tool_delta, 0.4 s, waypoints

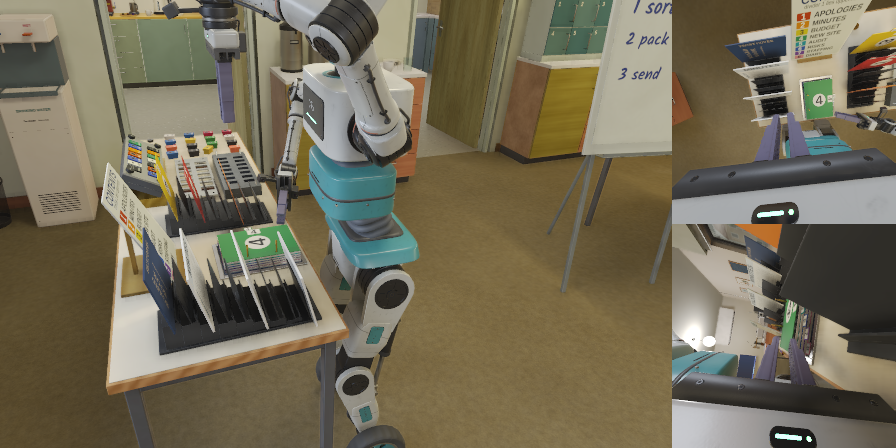R -152 677 1253, 1 15 -99, -6 99 14, 18. L -214 273 939, 0 100 0, -35 0 94, 14. Base. Camera 1540, 1 49 87, 100 -3 0

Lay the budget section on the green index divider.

R494476501496487486500 L500500500500500500500 B500500500
